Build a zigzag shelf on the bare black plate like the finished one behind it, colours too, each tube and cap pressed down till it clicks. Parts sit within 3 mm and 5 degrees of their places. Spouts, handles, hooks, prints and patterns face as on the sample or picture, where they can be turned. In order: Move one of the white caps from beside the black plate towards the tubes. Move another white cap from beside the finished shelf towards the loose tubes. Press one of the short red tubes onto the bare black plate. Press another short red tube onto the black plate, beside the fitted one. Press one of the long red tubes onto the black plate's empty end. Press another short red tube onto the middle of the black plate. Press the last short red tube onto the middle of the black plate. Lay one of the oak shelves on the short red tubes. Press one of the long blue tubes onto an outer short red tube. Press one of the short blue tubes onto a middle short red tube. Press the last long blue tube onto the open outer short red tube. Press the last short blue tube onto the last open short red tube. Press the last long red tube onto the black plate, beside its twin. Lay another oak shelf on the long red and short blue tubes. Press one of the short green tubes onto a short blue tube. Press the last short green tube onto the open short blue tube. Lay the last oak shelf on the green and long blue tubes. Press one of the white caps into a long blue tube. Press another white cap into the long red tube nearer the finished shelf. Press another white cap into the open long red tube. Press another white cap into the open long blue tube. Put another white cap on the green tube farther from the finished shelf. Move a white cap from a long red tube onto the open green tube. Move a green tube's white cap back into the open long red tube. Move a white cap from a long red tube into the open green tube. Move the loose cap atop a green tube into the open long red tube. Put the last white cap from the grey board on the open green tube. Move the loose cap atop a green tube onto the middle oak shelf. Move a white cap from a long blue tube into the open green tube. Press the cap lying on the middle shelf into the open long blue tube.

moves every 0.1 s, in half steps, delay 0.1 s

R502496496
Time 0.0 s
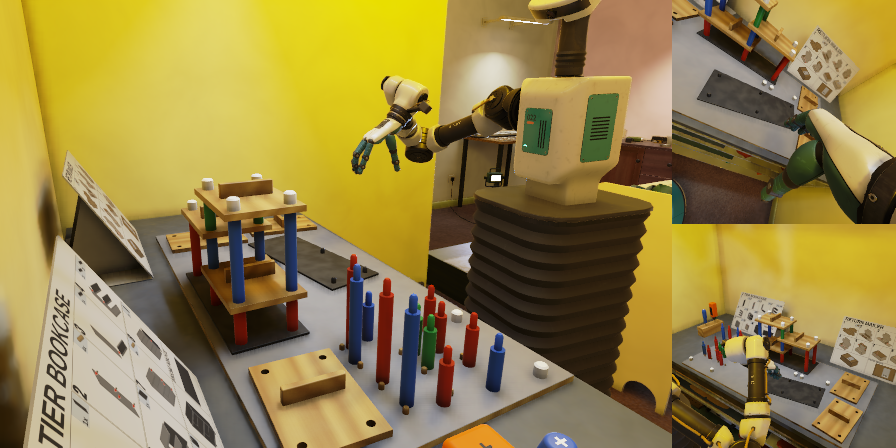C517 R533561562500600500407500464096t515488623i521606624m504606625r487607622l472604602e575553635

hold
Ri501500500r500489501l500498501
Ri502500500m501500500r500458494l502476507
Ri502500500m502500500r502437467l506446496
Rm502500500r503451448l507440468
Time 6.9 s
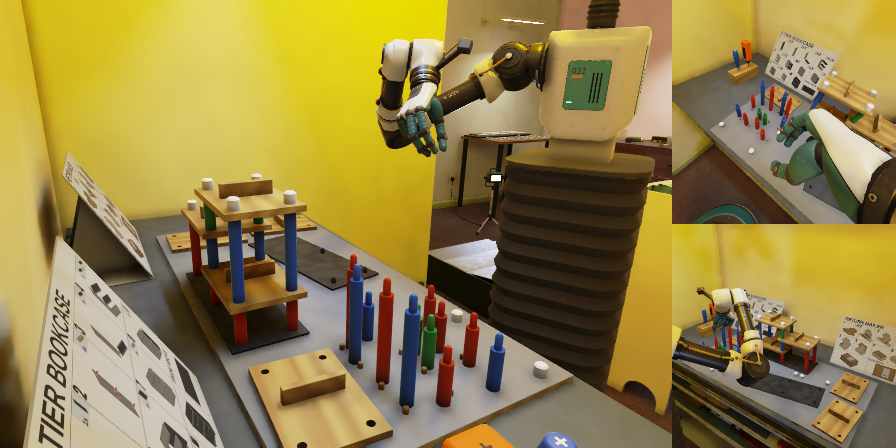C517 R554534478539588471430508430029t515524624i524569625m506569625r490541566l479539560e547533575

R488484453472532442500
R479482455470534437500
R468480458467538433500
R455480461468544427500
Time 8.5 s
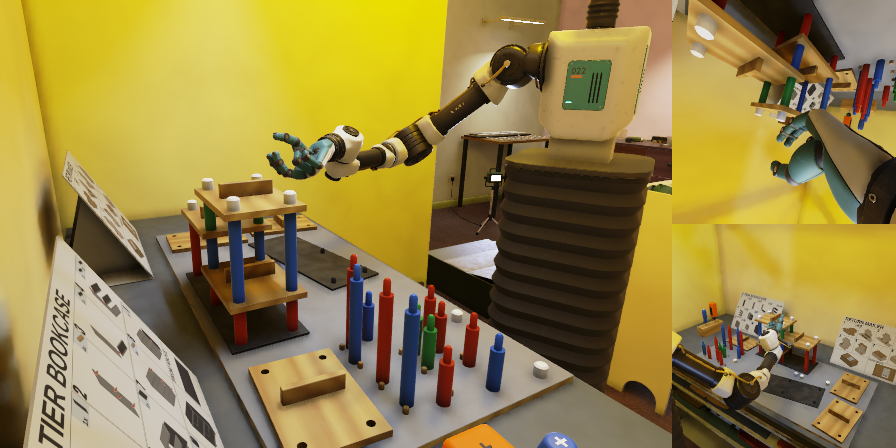C517 R469538487429451450493576436029t515524624i524569625m506569625r490541566l479539560e559546582

R399542623419566430500
R417538615415564438500
R433536607413564443500
R448536595413562450500
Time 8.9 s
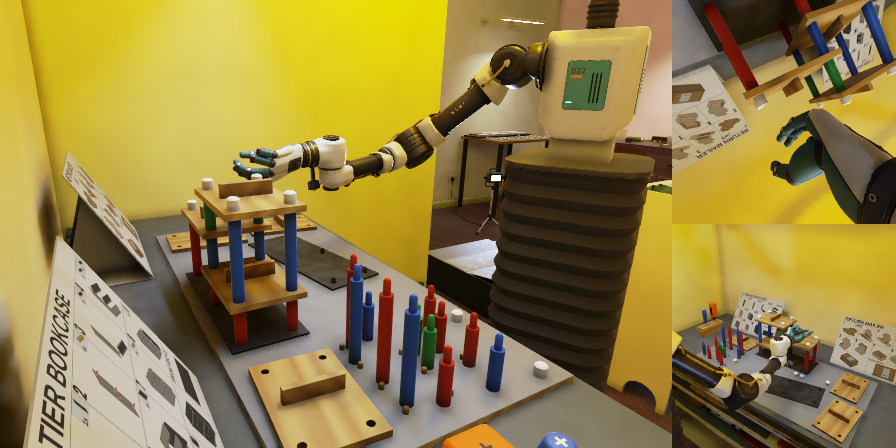C517 R446549516402485513483532407029t515524624i524569625m506569625r490541566l479539560e560548580

R460540585411560454500
R472540571413558459500
R484540557416556463500
R493540544421554465500
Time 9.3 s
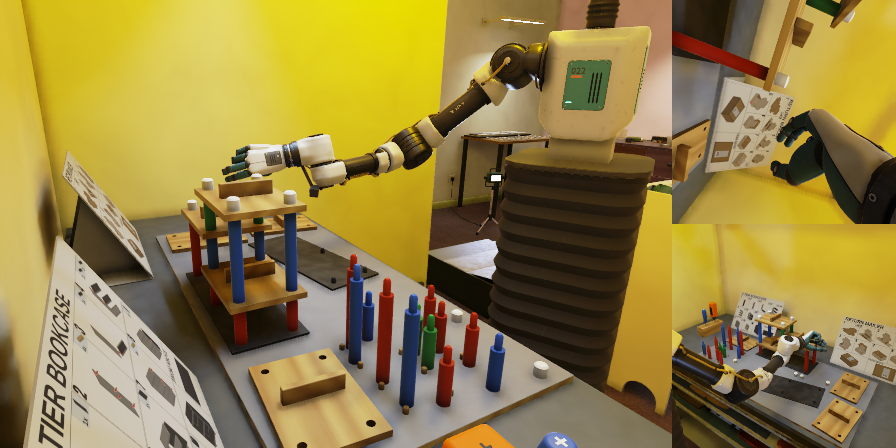C517 R438562535420538546446486417029t515524624i524569625m506569625r490541566l479539560e558547575

R501540532425554467500
R507538522430552470500
R513538514435548473500
R517534507441546474500
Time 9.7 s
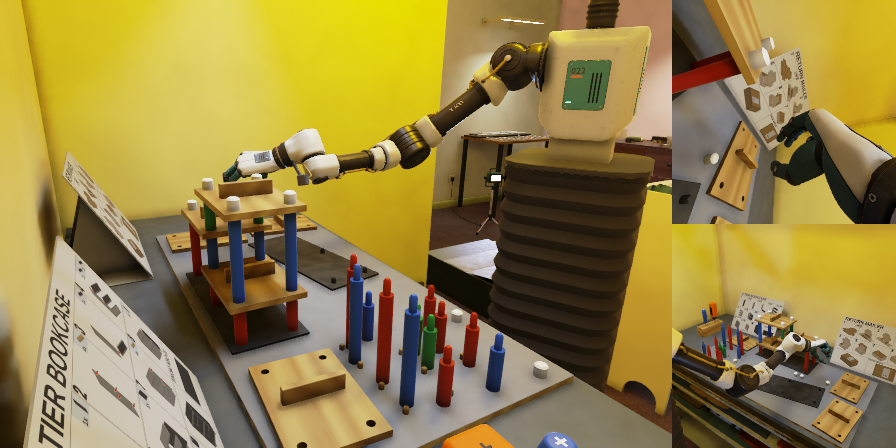C517 R440574542452578539414468459029t515524624i524569625m506569625r490541566l479539560e555546570

R519532503449544476500
R519528499456540477500
R519524494459536479500
R520520492466532480500
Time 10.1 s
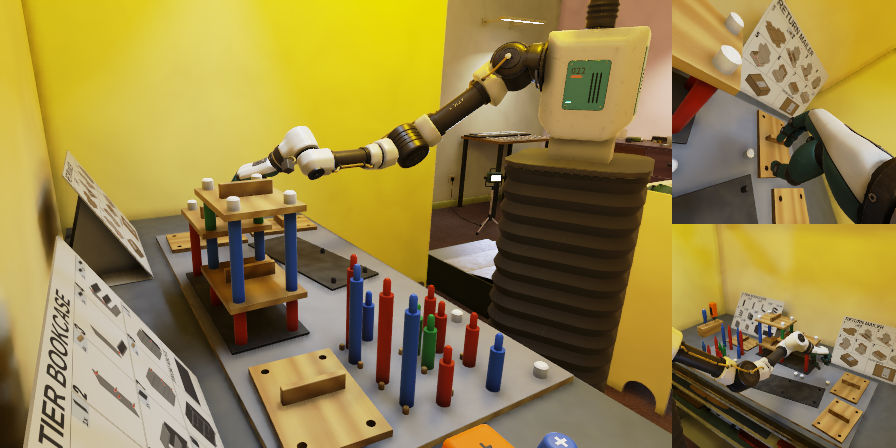C517 R444582541478596518403477499029t515524624i524569625m506569625r490541566l479539560e554545566

R520516492471528482500
R517512493476524485500
R515508492481520488500
R513506493487514491500
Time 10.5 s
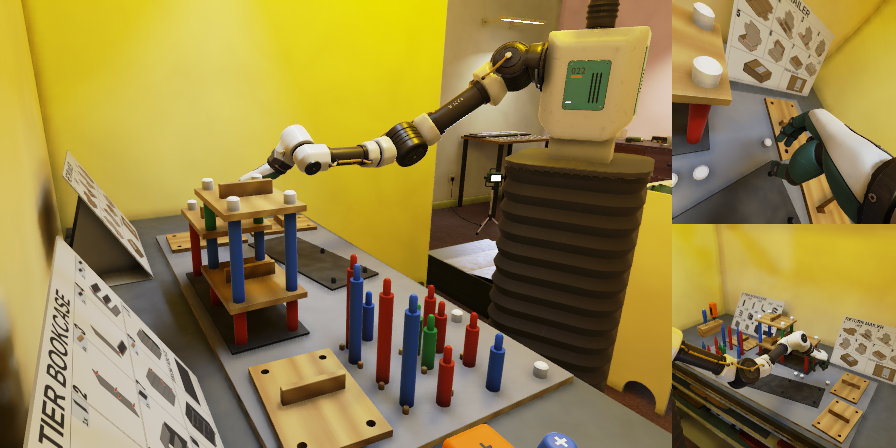C517 R448587539492600500403492522029t515524624i524569625m506569625r490541566l479539560e552543563

R509502496490508493500
R508498497495504497500
R504496500498502499500
hold
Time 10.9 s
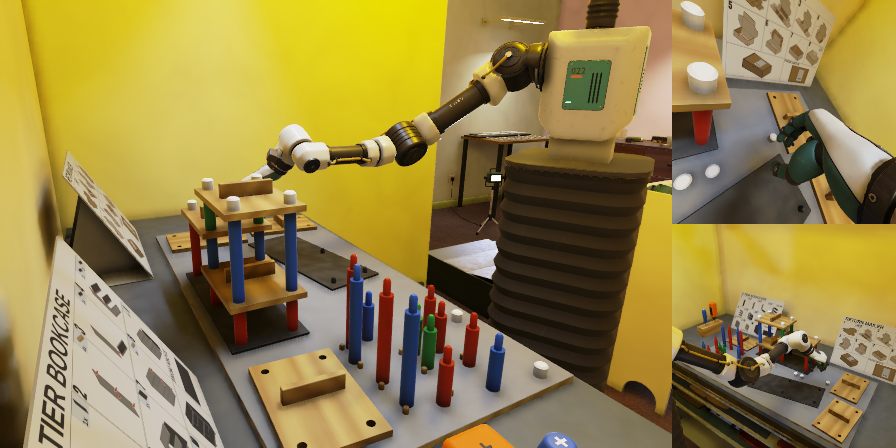C517 R449588538496600495404497528029t515524624i524569625m506569625r490541566l479539560e552543563

hold
R504496500
R505496498
R507500495503500499500
R510508485506500497500
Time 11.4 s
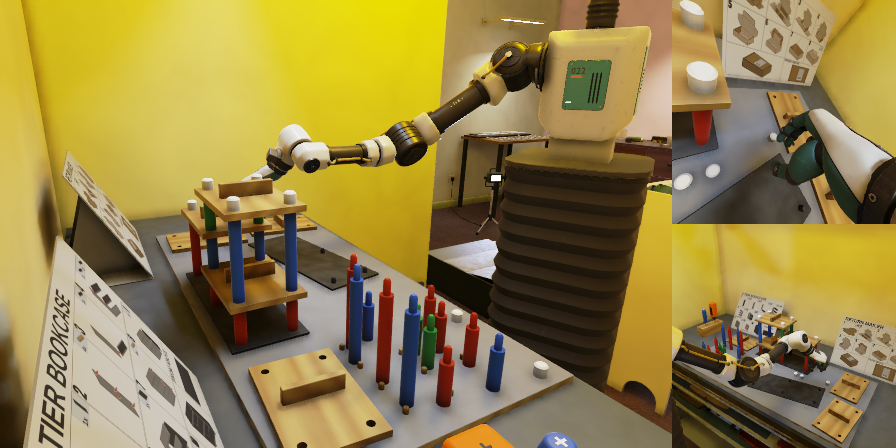C517 R449588537496600494404498528029t515524624i524569625m506569625r490541566l479539560e552543562

R516518470507500495500
R521528455507500495500
R524540441
R526544433502500501500
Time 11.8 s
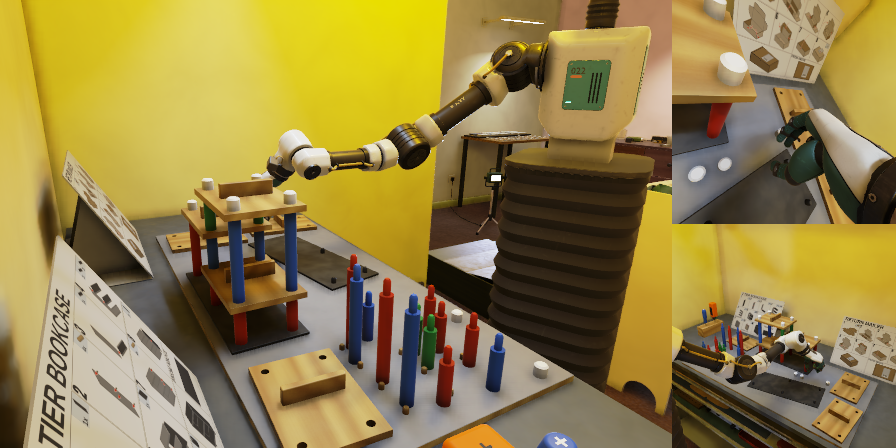C517 R452592532499600499404500528029t515524624i524569625m506569625r490541566l479539560e553544555

R524540438498500504500
R517532450495500506500
R510518467492500507500
R508510481493500505500
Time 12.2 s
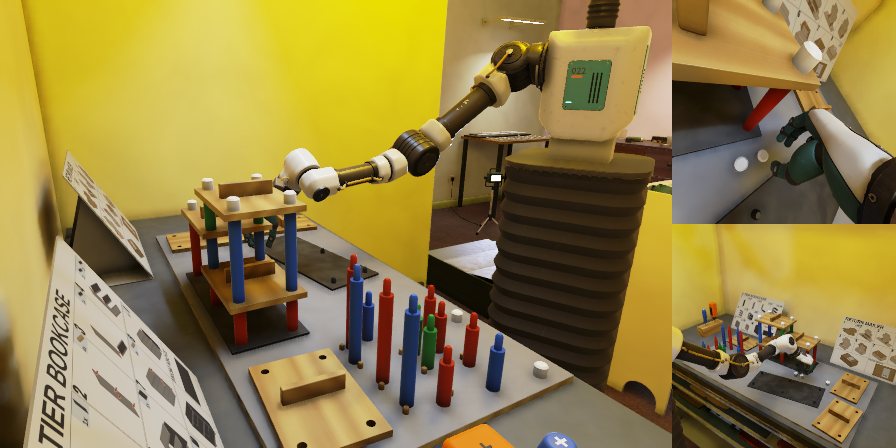C517 R456601519498600498404498528029t515524624i524569625m506569625r490541566l479539560e556547544

R505502494
hold
hold
hold
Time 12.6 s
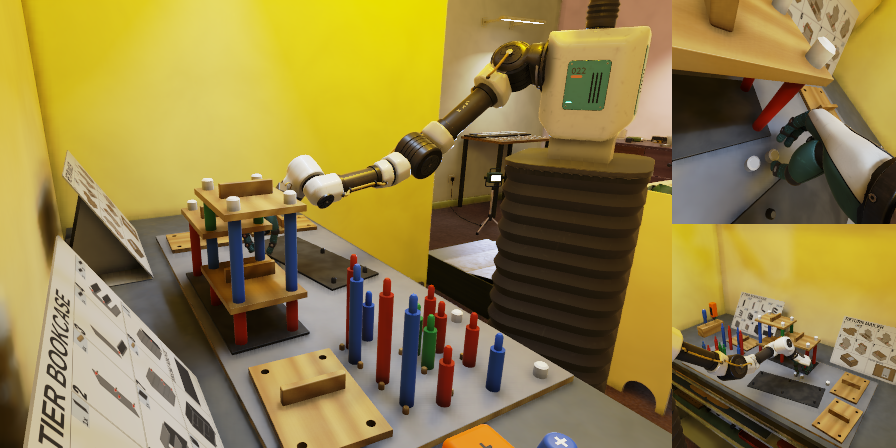C517 R456604516495600495404497528029t515524624i524569625m506569625r490541566l479539560e557548544

hold
hold
R504492500
R506490501
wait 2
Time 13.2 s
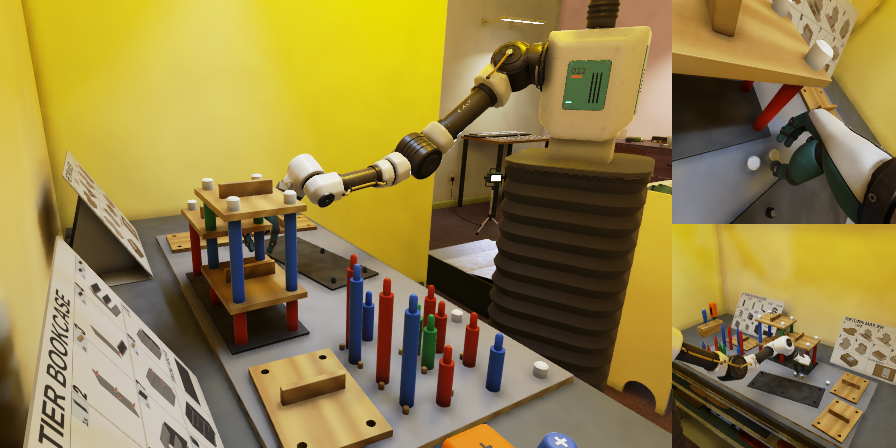C517 R457603516495600495404497528029t515524624i524569625m506569625r490541566l479539560e558548544

hold
R502504501
R502512501
R504518502
R504520500t500505500i500495500m500495500
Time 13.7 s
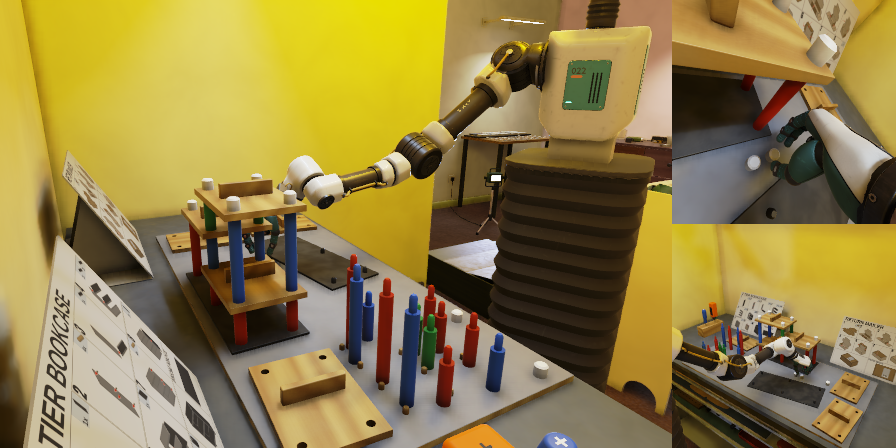C517 R457605516496600495404497528029t515524624i524569625m506569625r490541566l479539560e557548544

R504518500
R504512502t500505500i500495500m500495500
R504504502t500505500i500495500m500495500
Rt500504500i500495500m500495500
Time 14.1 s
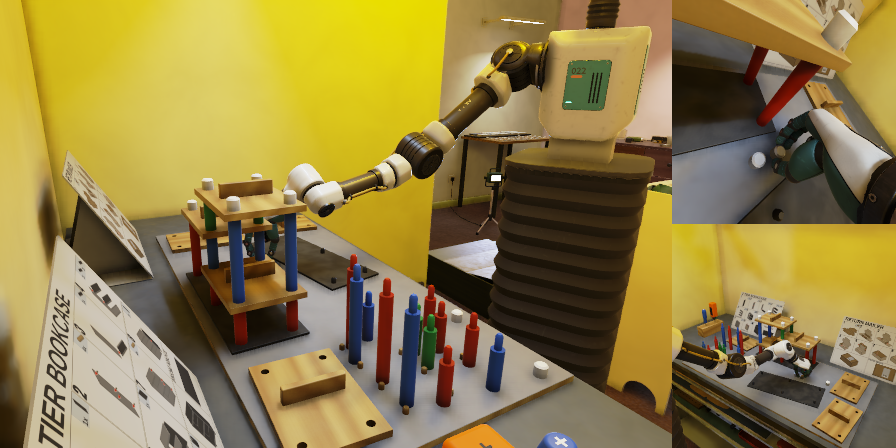C517 R457609516495600495404497528020t515529625i524564625m506564625r490541566l479539560e558548542

Rt500505500i500494500m500494500
Rt500502499i500498499m500499499
Rt501512497i499495498m500496498r500500498l500500499
Rt502521492i498491496m500492495r500500497l500500497
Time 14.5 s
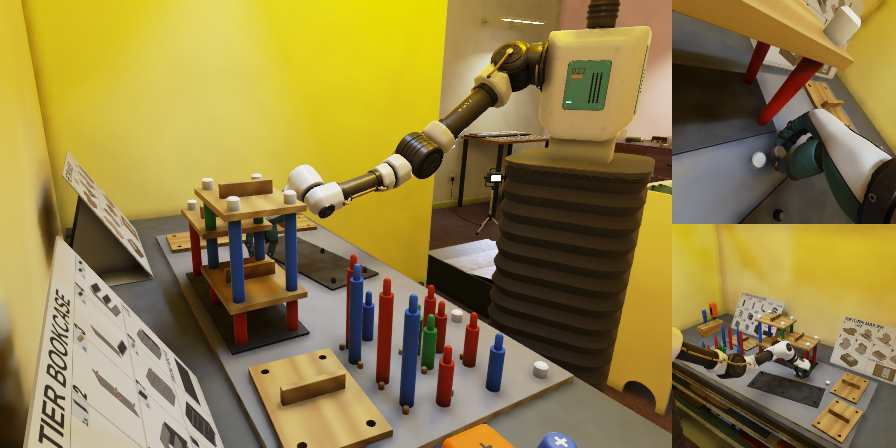C517 R457609516495600495404497528015t515530625i524560626m506560626r490541566l479539560e558548541

Rt503527489i497487495m500488494
Rt503525490r500500497l501500497
Ri497486495m499488495r500500497
Rl500500498
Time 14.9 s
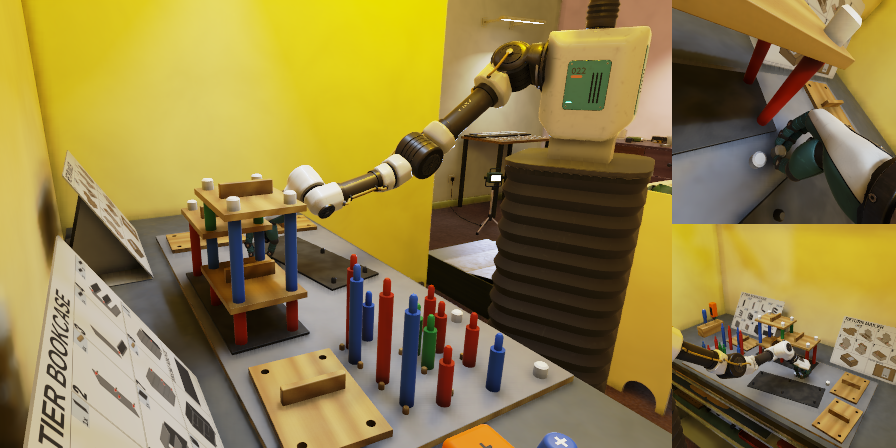C517 R457610516495600495404497528012t515533624i524561625m507560625r490541563l479539557e558548541

Rr500500497l500500498
hold
Rr500500497l500501498
R502486501
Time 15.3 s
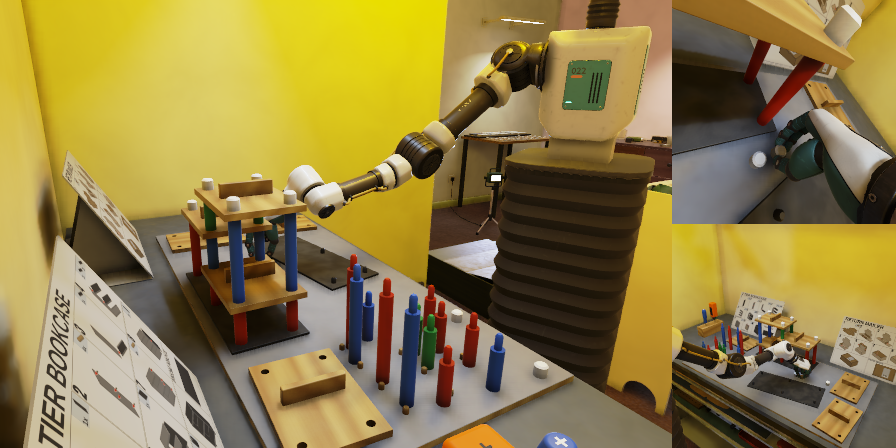C517 R457610516495600495404497528012t515533624i524561625m506559625r491540559l479539554e558548541

R502474501
R507462499r499501498l500501499
R514456494
R531456480504500497500
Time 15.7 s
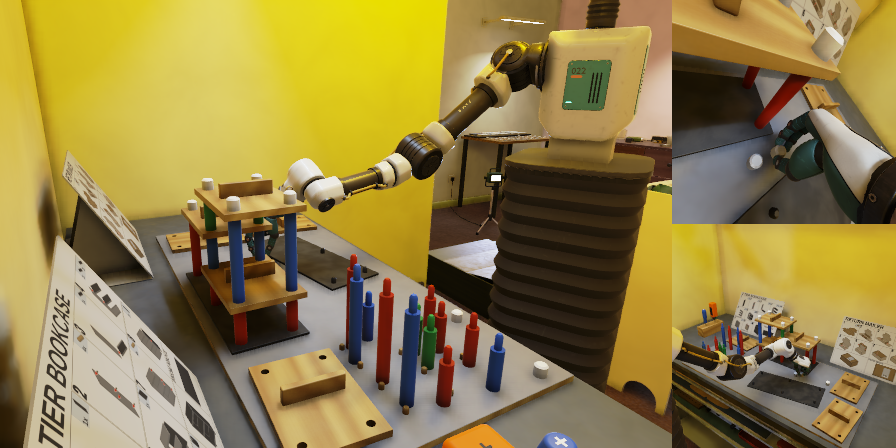C517 R457605516495600495404497528012t515533624i524561625m506559625r490541557l479541552e558548543

R547464462505500496500r500502499l500501499
R562478438505500496500
R568490423505500496500
R570500417505500496500
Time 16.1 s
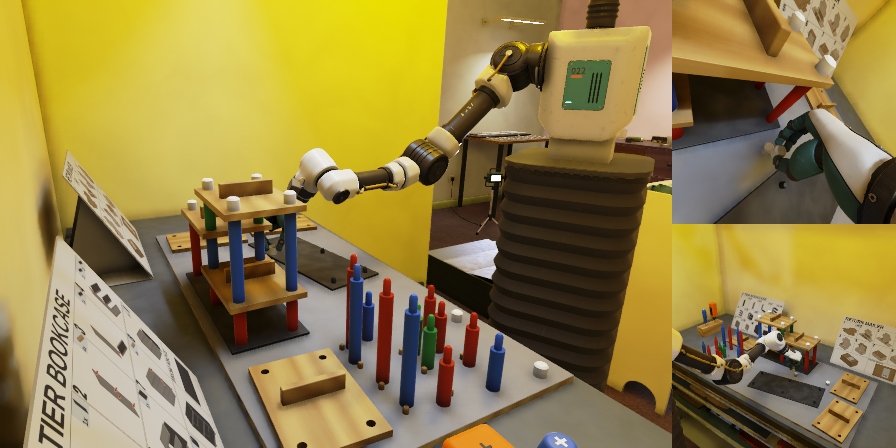C517 R467599506498600498404498528012t515533624i524561625m506559625r490543556l478542551e562552543

R569502416504500497500
R568506418
R569506416501500498500
R570506419
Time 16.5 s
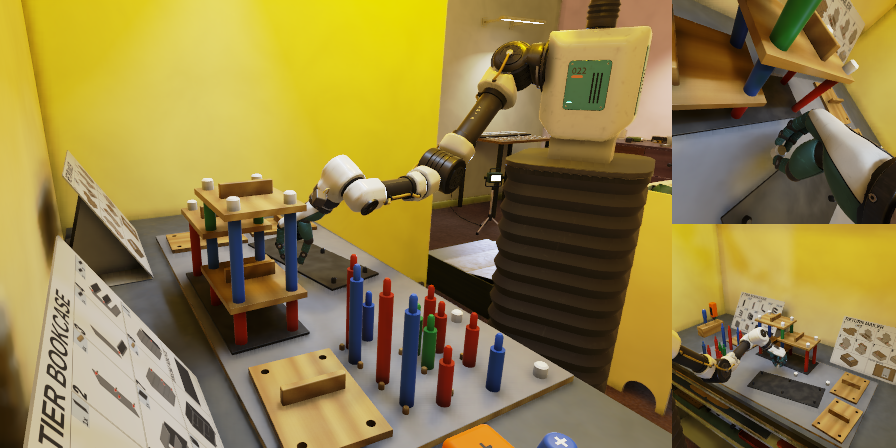C517 R482600489499600500404499528012t515533624i524561625m506559625r490543556l478542551e570556532

R571504420500500500500
R571506420499500502500
R571506420497500501500
R571506420495500502500
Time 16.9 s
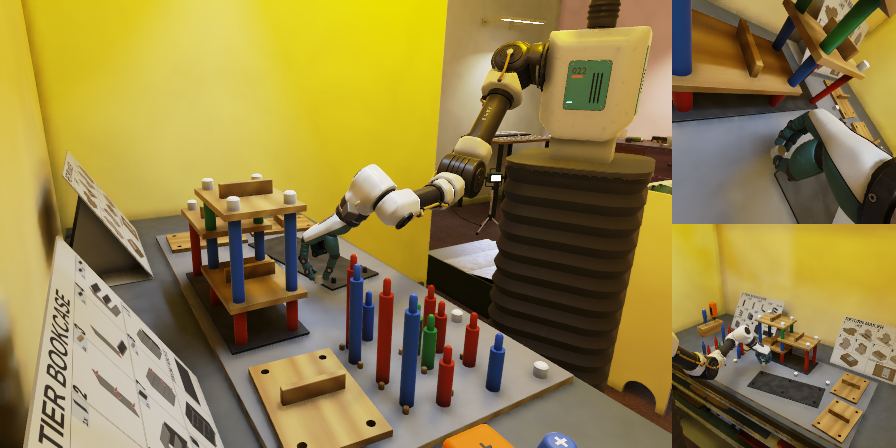C517 R497602471499600500404499528012t515533624i524561625m506559625r490543556l478542551e580557520

R572508423494500503500
R565508432493498505500
R554508445493498505500
R538508461494500503500
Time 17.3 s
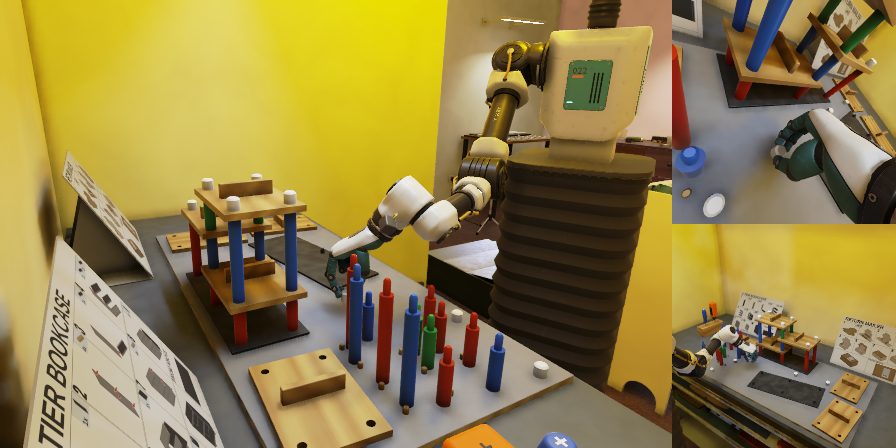C517 R511604456497600496404498528012t515533624i524561625m506559625r490543556l478542551e590556512

R524504476
R512500490497500501500
hold
hold
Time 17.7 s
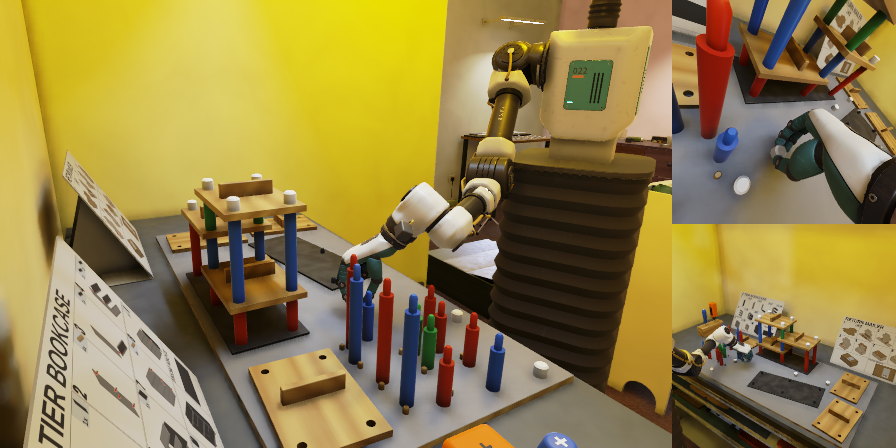C517 R515606451495600493404497528012t515533624i524561625m506559625r490543556l478542551e593556509

hold
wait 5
R500502500
R499508497501500498500
R499512497
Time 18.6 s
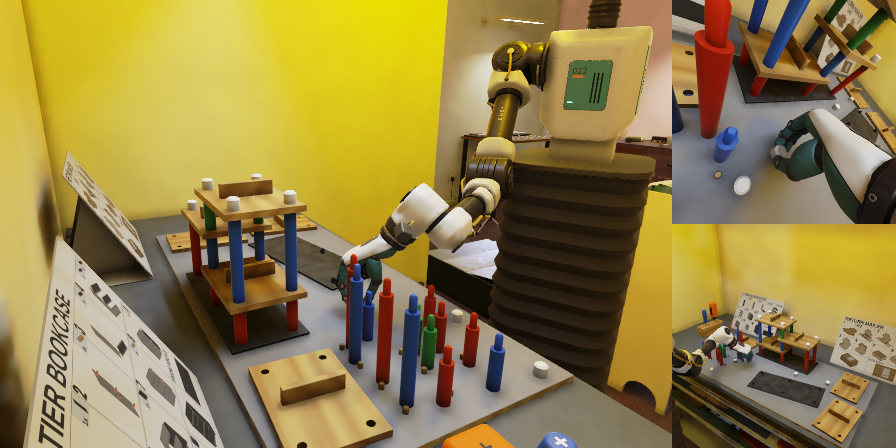C517 R514607451496600493404498528012t515533624i524561625m506559625r490543556l478542551e593556509

R501510498
R504508502
R504502502t502518493i498489496m500492496
Rt501506498i499496499m500497499
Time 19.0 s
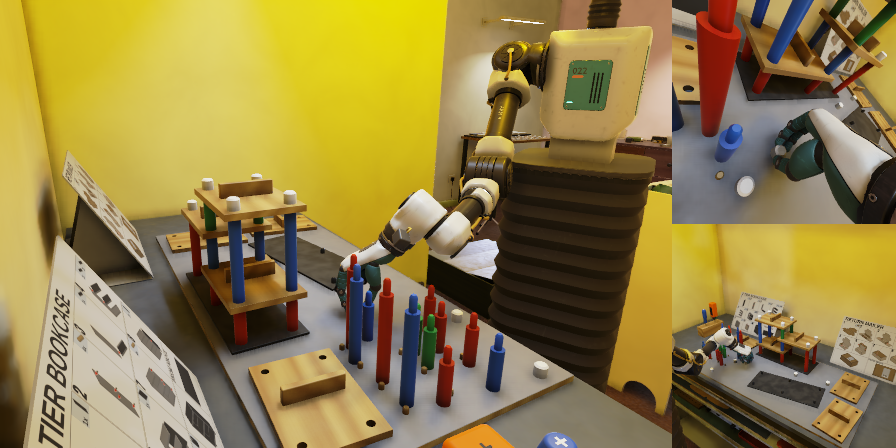C517 R514609451496600493404498528012t515533624i524561625m506559625r490543556l478542551e592555509

Rt500499500i500501500m500501500
Rt500497500i500504500m500503500
Rt500496500i500505500m500505500
Rt500493500i500508500m500509500r500498504l501498502
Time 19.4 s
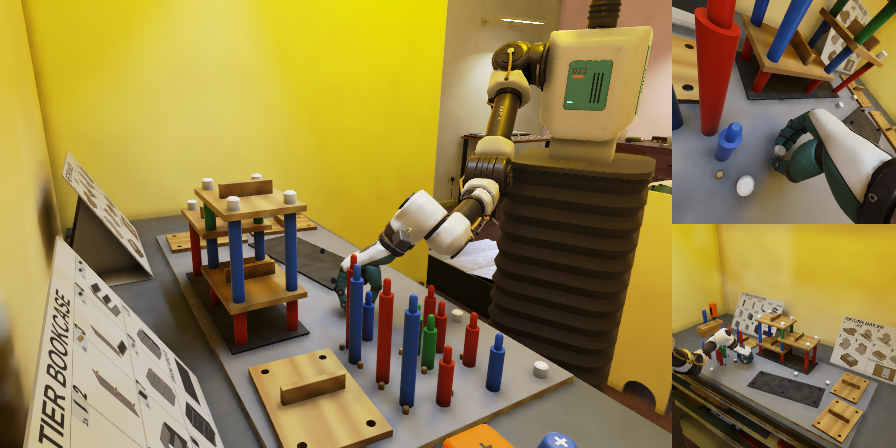C517 R514610451496600493404498528018t515530624i524564626m506562625r490543556l478542551e592555509

Ri500505500m500507500r500499504l500499503
Rt500497500r500498507l500498506
Rl500500504
Rr500500503l500500502
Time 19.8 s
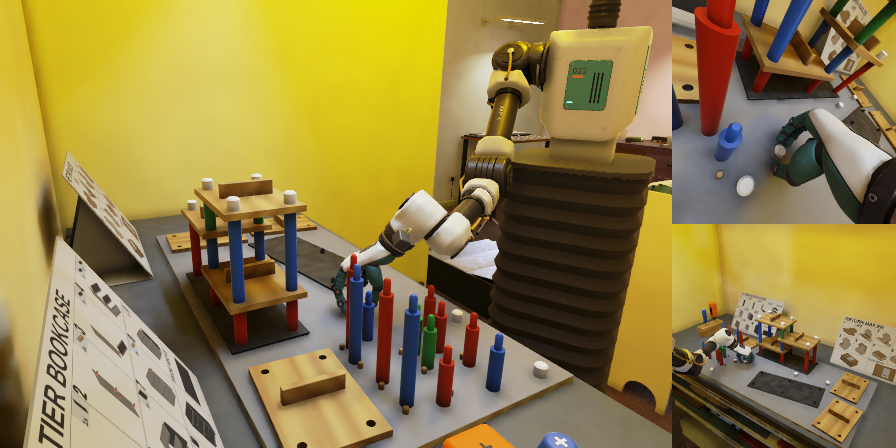C517 R514610451496600493404498528030t515524624i524569626m506570625r490541562l478540556e592555509

Rr500500502l500500502
Rr500500502
R502494501
R503486499r500500501l501500501
R502474501r500500501
R499462506
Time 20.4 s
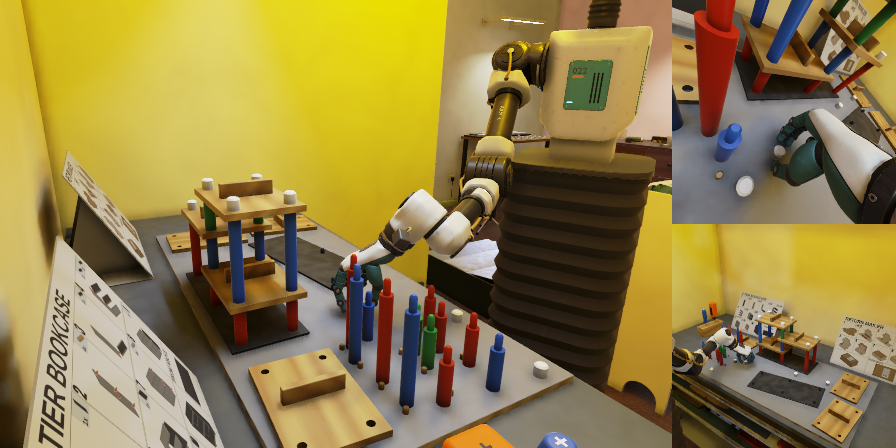C517 R514609451496600493404498528030t515524624i524569626m506570625r490540565l478540558e592555509

R490454515503500499500l500499501
R471458534506502497500
R452468552509502496500
R438482567508502497500
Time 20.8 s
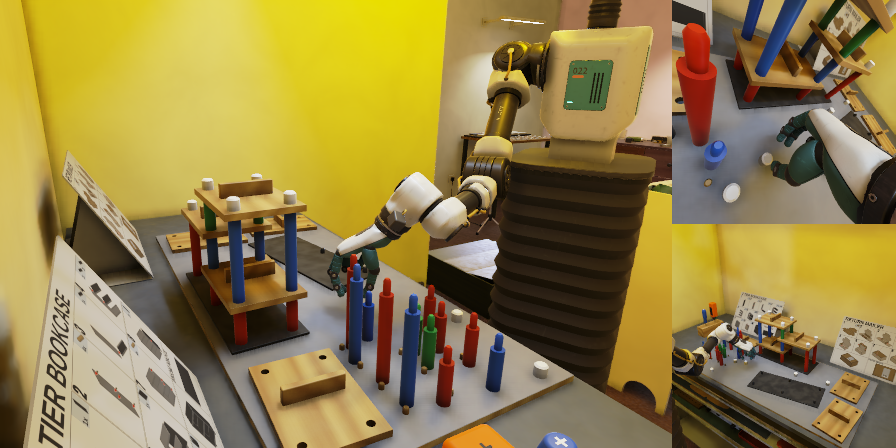C517 R511601454497600495404499528030t515524624i524569626m506570625r490540566l478539560e590555510

R432492573505502498500
R431498576504504497500
R431500576503504499500
R432500577502504501500
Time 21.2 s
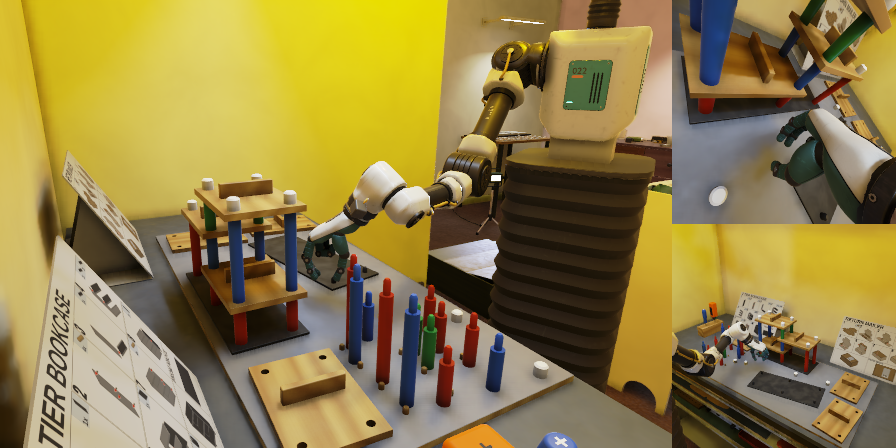C517 R497600469500600500405500530030t515524624i524569626m506570625r490540566l478539560e580555517

R433500580
R433500580501502503500
R434500578500504504500
R434500578
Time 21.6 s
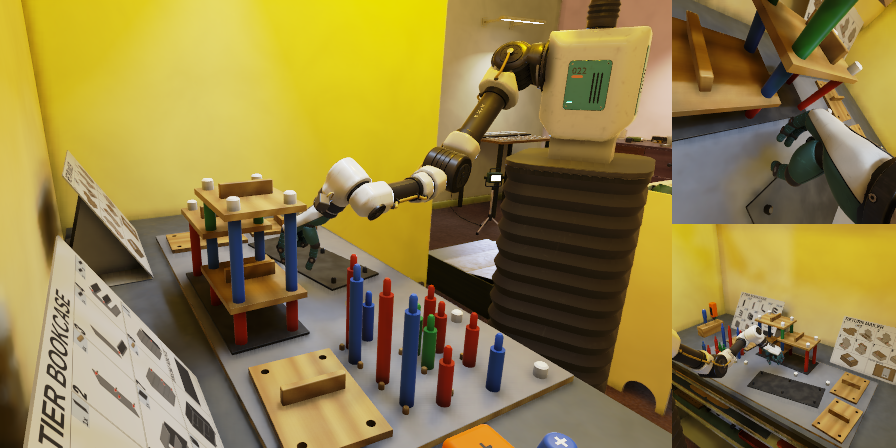C517 R481600486499600501405499532030t515524624i524569626m506570625r490540566l478539560e571554526

R434500578499504506500
R441502569496504507500
R454506557496502507500
R468504540497502505500
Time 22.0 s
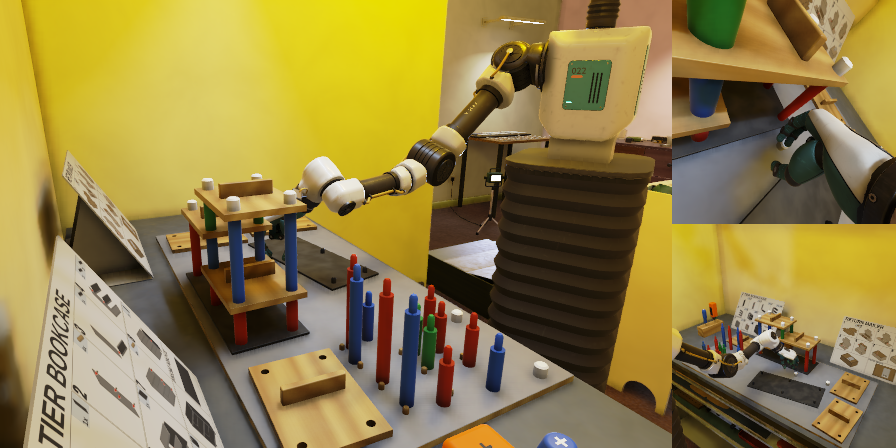C517 R467602502496600499406496535030t515524624i524569626m506570625r490540566l478539560e563550534

R483502525498502504500
R494498511
hold
hold
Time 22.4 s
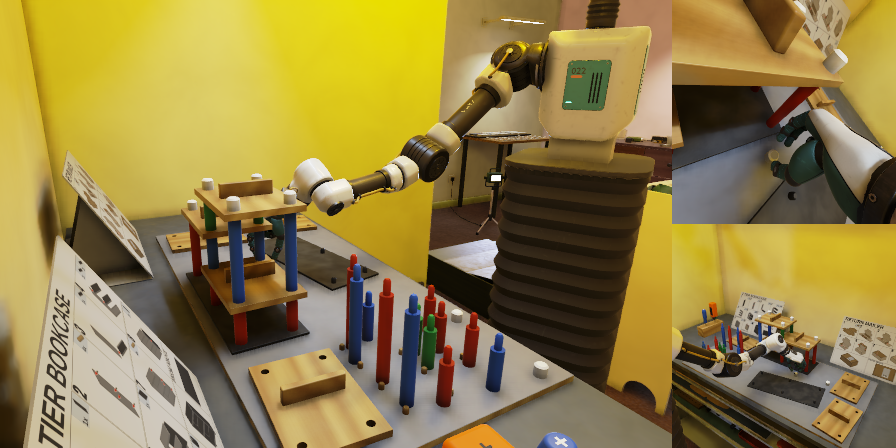C517 R461603508493600498407495536030t515524624i524569626m506570625r490540566l478539560e560549537

hold
hold
R502504501
R503512499
R504516500
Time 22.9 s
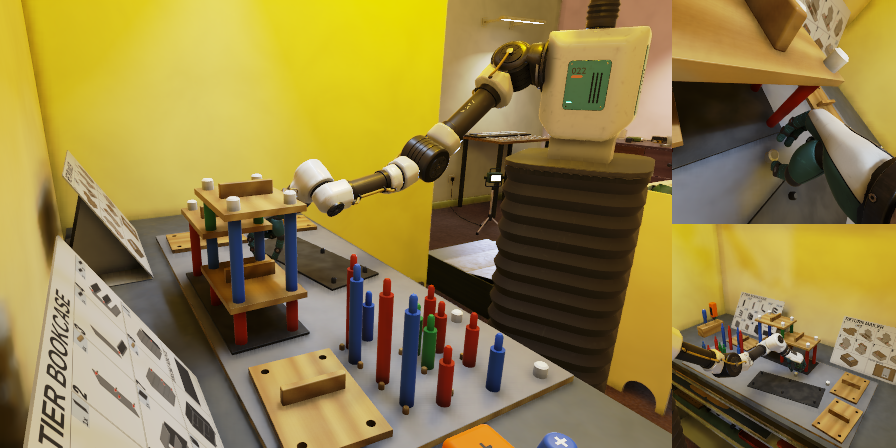C517 R461604508493600498407495536030t515524624i524569626m506570625r490540566l478539560e560549536

R504518500t500504500i500494500m500495500
R504516502
R504512500t500504500i500494500m500495500
Rt500504500i500494500m500495500
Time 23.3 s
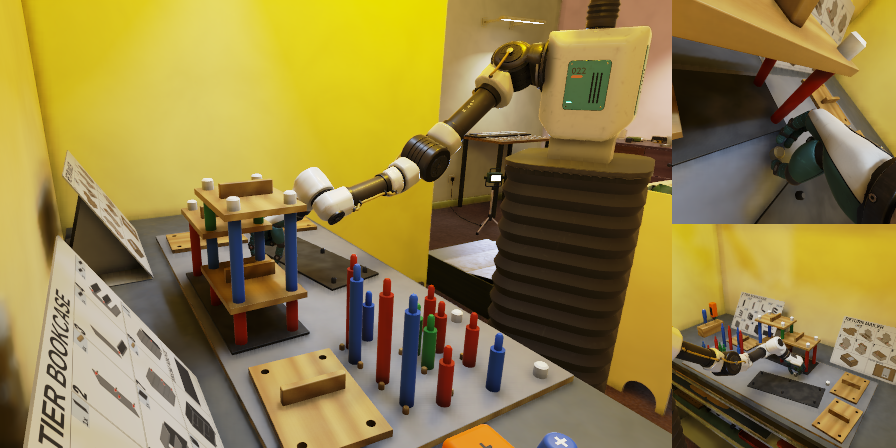C517 R461609508494600498407495536023t515527624i524565626m506566625r490540566l478539560e560548535

Ri500494500m500495500
Rt500503500i500494500m500495500
Rt500499500i500497500m500495500
Rt501509498i499495498m500497498r500500499l501500499
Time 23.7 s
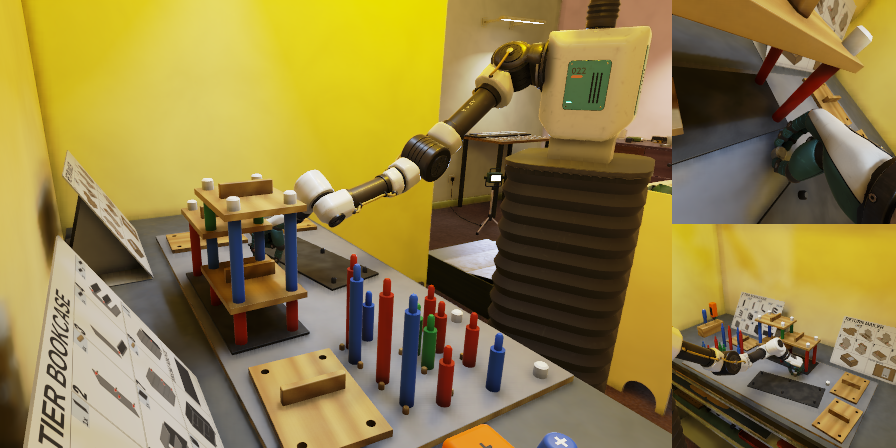C517 R461610508493600498407495536016t515529624i524559626m506561626r490540566l478539560e560548534

Rt502520494i498492496m500494496r500500497l501500497
Rt503528490i497489495m499491495
Rt502525490m499490495r500500497l501500497
Rt502524491i497487495m499488495r500500497l501501497
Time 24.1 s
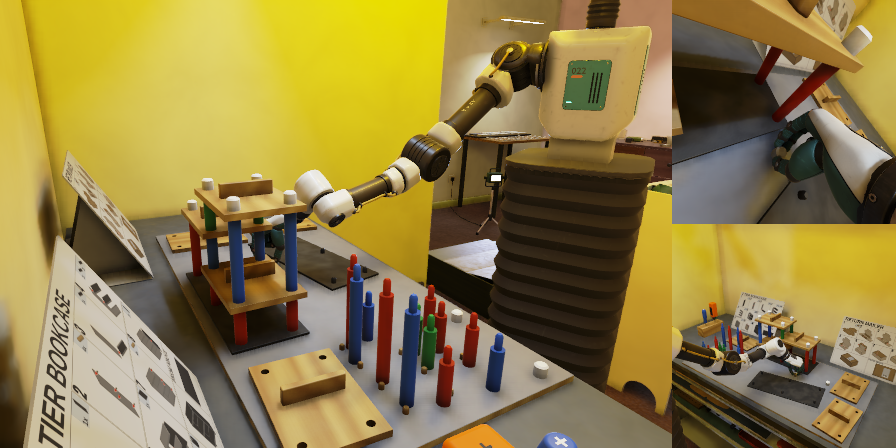C517 R461610508493600498407495536012t515532624i524558625m506560625r490540564l479539557e560548534

Rm500488495r500500497
Rr500500497l500500498
Rr500500497l500500498
hold
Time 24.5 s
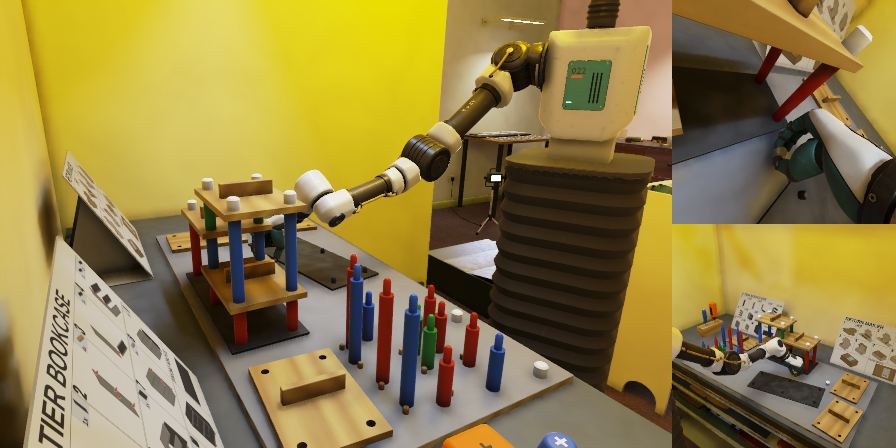C517 R461610508493600498407495536012t515532624i523558625m506560625r490540560l479540554e560548534

hold
Rr499501498l500501499
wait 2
R504484502r500501499l500501499
R504472502
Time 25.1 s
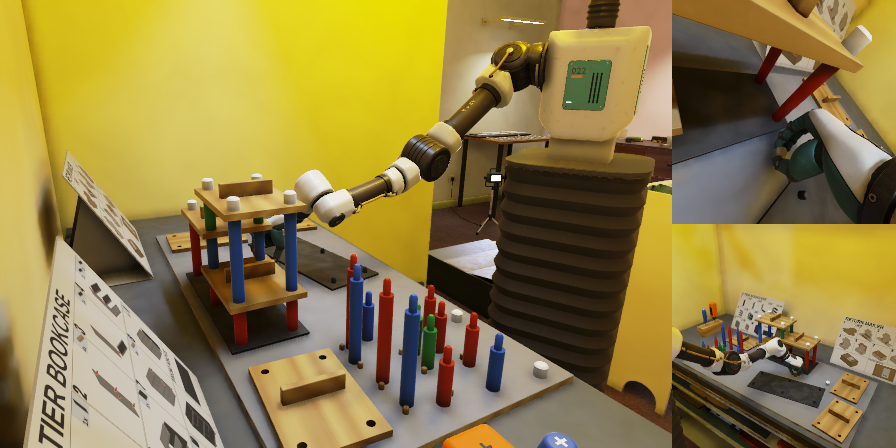C517 R462609508493600498407495536012t515532624i523558625m506560625r490541557l479541552e560548534

R507458499
R517452493500502500500r500502499
R539454482502508496500
R561462466503512495500
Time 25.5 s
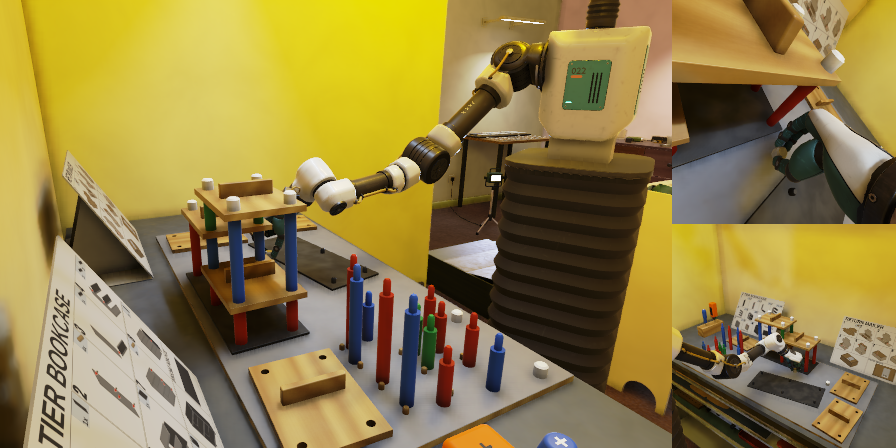C517 R463601507493600498407495537012t515532624i523558625m506560625r490543556l478541551e561550537

R577476448502518492500
R587488437502522492500
R592496433501526494500
R592502436502526496500
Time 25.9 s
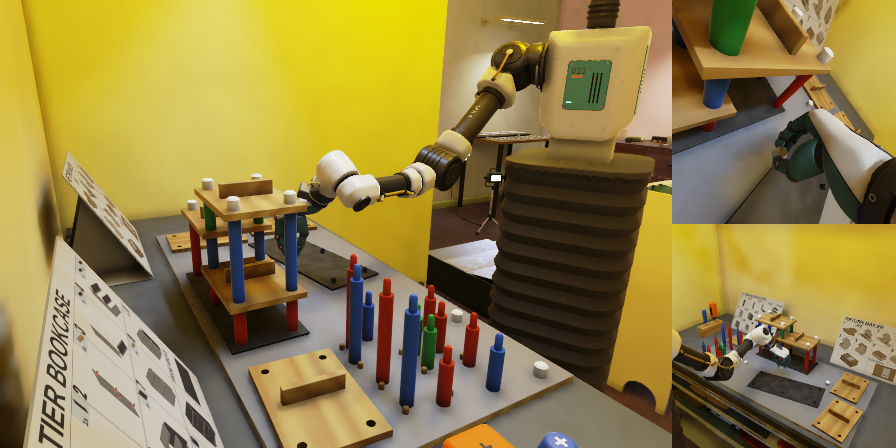C517 R480598496498600500413499550012t515532624i523558625m506560625r490543556l478541551e568554532

R592504436501526498500
R594506437501526498500
R593508438498524499500
R595512439498524499500
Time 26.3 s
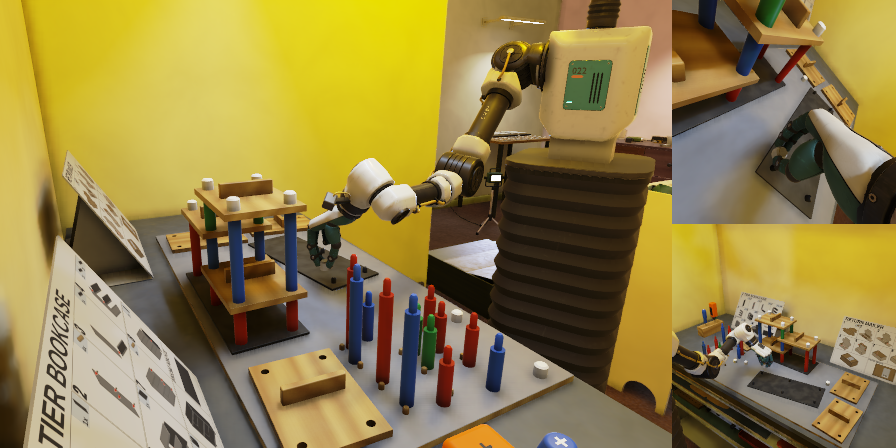C517 R500599482500600501424499565012t515532624i523558625m506560625r490543556l478541551e578556520

R596516442499524502500t501524491
R594518445499524502500
R586518452498522504500
R574514458497518505500
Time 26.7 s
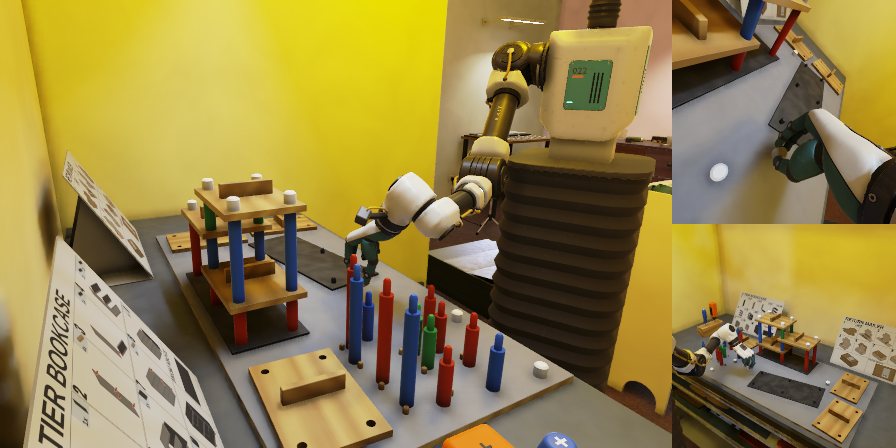C517 R519603470498600500437499578012t514532624i523558625m506560625r490543556l478541551e590556511

R553510472498514504500
R533506484499508502500
R517502493
hold
